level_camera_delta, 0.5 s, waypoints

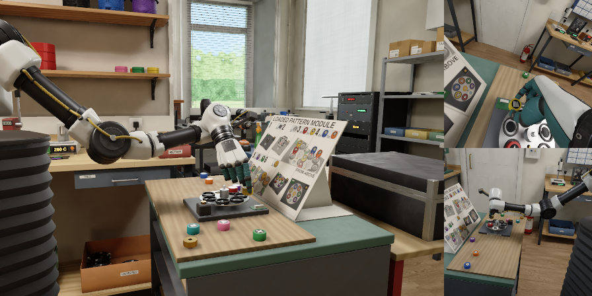R 70 230 861, 31 95 4, 13 0 -99, 14, tips 15 26 124, 16 66 125, 7 45 63, -10 43 56, -22 42 51. Base. Camera 317, 0 14 99, 100 -1 0

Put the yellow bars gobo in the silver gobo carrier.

R482498538500521500486t501509498i501491498m500500500r500500500l500500500 B500500500
